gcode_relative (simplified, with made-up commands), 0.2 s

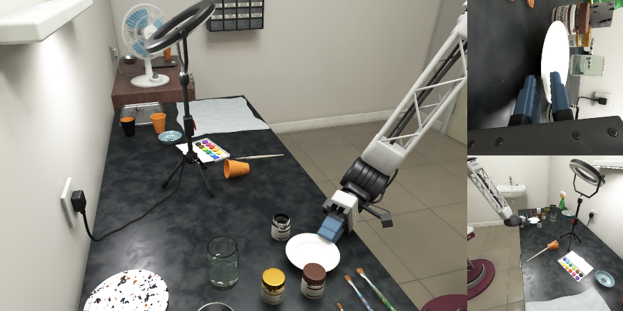R 671 394 29, 34 85 -40, 15 37 92, 16. Camera 659 1019 587, 32 -81 -49, -93 -36 -2

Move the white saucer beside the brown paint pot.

G91 G1 X0.0 Y0.0 Z0.0 A0.0 B0.0 C0.0 S17.6
